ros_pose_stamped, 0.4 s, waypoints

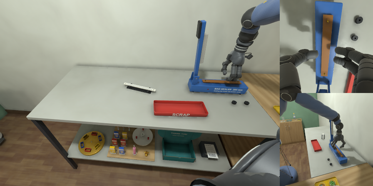R 542 -850 112, 0 0 -100, -87 49 0, 42, tips 0 -33 159, 15 32 160, -15 31 160. Camera 131 -45 590, 69 -32 -65, -42 -91 0
pose: {position: {x: 0.5415, y: -0.8502, z: 0.1119}, orientation: {x: -0.503, y: 0.864, z: -0.002, w: 0.001}}
gripper: {position: 0.0422}
thumb: {thumb_x: 0.0000, thumb_y: -0.0332, thumb_z: 0.1586}
index: {index_x: 0.0152, index_y: 0.0316, index_z: 0.1599}
middle: {middle_x: -0.0152, middle_y: 0.0313, middle_z: 0.1599}

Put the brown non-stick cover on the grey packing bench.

pose: {position: {x: 0.5398, y: -0.8450, z: 0.0803}, orientation: {x: -0.501, y: 0.865, z: -0.001, w: 0.001}}
gripper: {position: 0.0420}
thumb: {thumb_x: 0.0000, thumb_y: -0.0337, thumb_z: 0.1588}
index: {index_x: 0.0152, index_y: 0.0317, index_z: 0.1599}
middle: {middle_x: -0.0152, middle_y: 0.0314, middle_z: 0.1598}
